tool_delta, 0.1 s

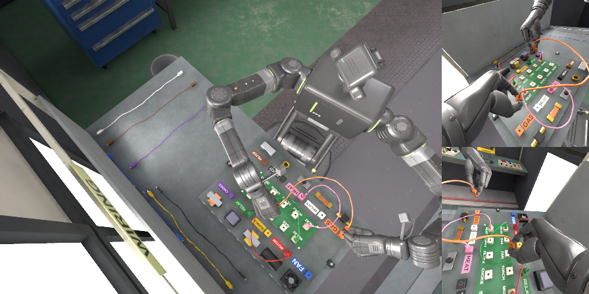R 190 979 116, 37 92 11, 29 -1 -96, 2, tips 17 34 124, 17 57 126, 6 45 62, -10 43 55, -22 41 51. L 438 980 33, -16 89 42, 96 4 29, 3, tips 15 -33 124, 16 -57 126, 6 -45 63, -10 -43 56, -22 -42 51. Base. Camera 1169, -1 94 33, 100 1 0

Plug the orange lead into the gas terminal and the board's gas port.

R505551534507513487498t503517494i502482493m500499501r500500500l500500501 L469527518499516504498t501489497i502513495m500500499r500500500l501501501 B500500500
